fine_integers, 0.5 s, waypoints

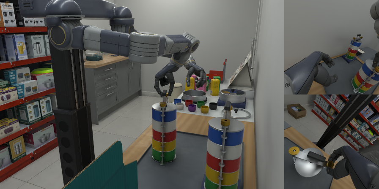R 367 56 286, 11 0 -99, -99 -3 -11, 18, tips 15 31 124, 23 63 125, 7 64 125, -10 40 61, -21 40 55. L 451 250 286, -9 -71 -70, -97 21 -9, 32, tips 15 -23 124, 23 -70 125, 6 -70 125, -10 -41 66, -21 -39 59. Base. Camera 660 -882 575, -38 88 -29, 92 39 -2
36677,5570,28630,-21978,21347,-1241,1801,1512,3063,12397,2335,6294,12504,658,6434,12528,-954,3989,6077,-2091,4001,5475,45056,24978,28597,15273,-19586,7325,3193,1507,-2331,12432,2338,-7031,12544,648,-7016,12503,-994,-4061,6566,-2130,-3863,5923,0,0,0

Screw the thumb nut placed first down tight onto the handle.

36637,5474,28576,-8109,30072,-1735,245,1610,3991,12173,2239,5727,12338,636,5747,12303,-951,4086,5693,-2114,4118,5202,45091,24886,28609,15279,-19594,7309,3220,1522,-2364,12434,2336,-7036,12542,645,-7021,12500,-999,-4062,6584,-2097,-3867,5923,11,-4,0
